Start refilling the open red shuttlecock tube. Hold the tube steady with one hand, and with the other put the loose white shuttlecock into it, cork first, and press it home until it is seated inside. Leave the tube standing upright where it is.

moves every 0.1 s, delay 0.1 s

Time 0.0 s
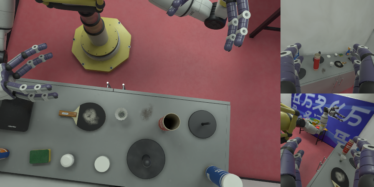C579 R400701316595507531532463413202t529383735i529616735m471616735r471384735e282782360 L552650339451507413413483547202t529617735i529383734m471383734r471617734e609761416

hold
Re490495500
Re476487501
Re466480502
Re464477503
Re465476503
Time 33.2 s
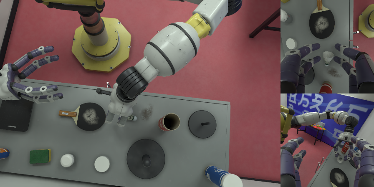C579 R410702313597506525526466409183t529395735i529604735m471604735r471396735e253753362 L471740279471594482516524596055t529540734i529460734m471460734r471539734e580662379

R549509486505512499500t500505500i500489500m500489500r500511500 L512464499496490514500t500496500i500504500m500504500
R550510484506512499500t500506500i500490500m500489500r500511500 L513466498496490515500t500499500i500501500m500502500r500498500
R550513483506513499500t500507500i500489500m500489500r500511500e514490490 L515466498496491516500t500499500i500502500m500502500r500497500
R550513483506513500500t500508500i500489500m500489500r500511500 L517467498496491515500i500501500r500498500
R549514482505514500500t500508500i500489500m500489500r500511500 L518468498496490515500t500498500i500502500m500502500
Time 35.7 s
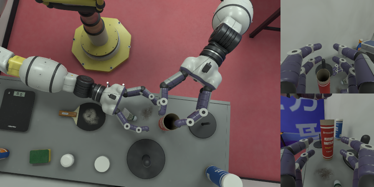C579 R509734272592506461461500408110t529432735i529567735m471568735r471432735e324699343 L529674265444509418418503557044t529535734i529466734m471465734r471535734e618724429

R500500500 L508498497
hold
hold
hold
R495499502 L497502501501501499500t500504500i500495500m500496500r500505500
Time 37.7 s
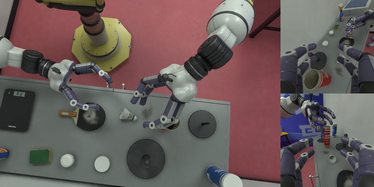C579 R449716297591507459459500409110t529432735i529567735m471568735r471432735e263671364 L501700272435558450463533587085t529556734i529445734m471444734r471555734e609690410

R462488516 L476521504505511483500
R468490513 L474522504504511483500
R478494509 L475521504504510484500e476469472
R487496506 L476522504504510484500
R495498503 L476523503504510484500
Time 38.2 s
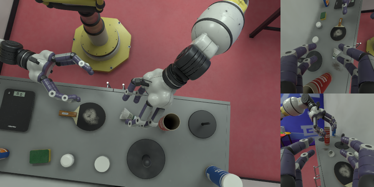C579 R432711305591507460460500408110t529432735i529567735m471568735r471432735e248670374 L489712276446578467491534594085t529556734i529445734m471444734r471555734e597673396

L476524504504511484500
R500500500 L477524504504511484500
L478526503504510485500
L479528503503509486500
L479531503503508487500
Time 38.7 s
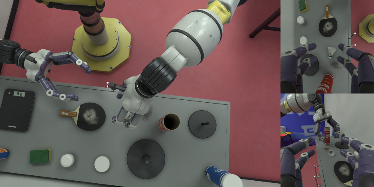C579 R432711305592507461461500408110t529432735i529567735m471568735r471432735e247671374 L478726278465592482518526595085t529556734i529445734m471444734r471555734e581659382

L482529503502507489500
L485524502502505492500
L490518502501503495500
L494513501500502497500
L498507500
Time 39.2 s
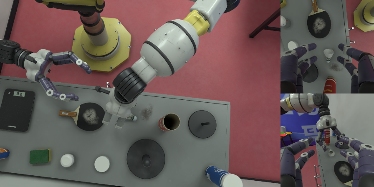C579 R431711305592507461461500408110t529432735i529567735m471568735r471432735e247672374 L471739280479597488531518593085t529556734i529445734m471444734r471555734e570655374

Le502505498
hold
hold
L499503500
L499507500t500498500i500502500m500503500r500497500
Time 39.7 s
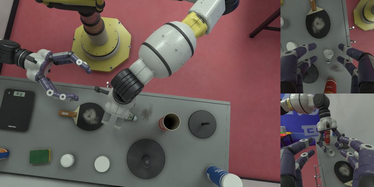C579 R432711305592507461461500408110t529432735i529567735m471568735r471432735e247672374 L470740280479597488532519593085t529556734i529445734m471444734r471555734e571656373

L498513499t500497500
L498518499500499501500t500498500i500503500
L498521499t500500501i500500501m500500501r500499500
L498523499t500499500i500501500m500501500
L498522499500500500500t500499500
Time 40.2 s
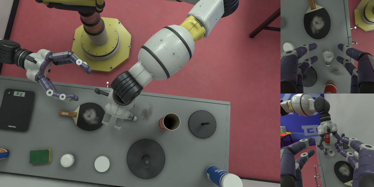C579 R432711305592507461461500408110t529432735i529567735m471568735r471432735e247672374 L469749279479597488531518593082t529554735i529446735m471446735r471553734e571658371

L498520499i500501500m500501500
L499516499
L499513500t500495500i500505500m500504500r500495500
L499510500t500498500i500503500m500503500r500497500
L499507500t500498500i500503500m500503500r500497500
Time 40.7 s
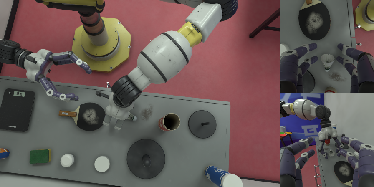C579 R432711305592507461461500408110t529432735i529567735m471568735r471432735e247672374 L468758279479597488531518593075t529550735i529449734m471449735r471551735e570660369

Lt500498500i500502500m500502500r500498500
Li500502500m500503500r500497500
Li500502500
Lt500498500i500503500m500503500r500497500
Li500502500
Lt500498500i500502500m500503500r500497500
Lt500498500i500502500
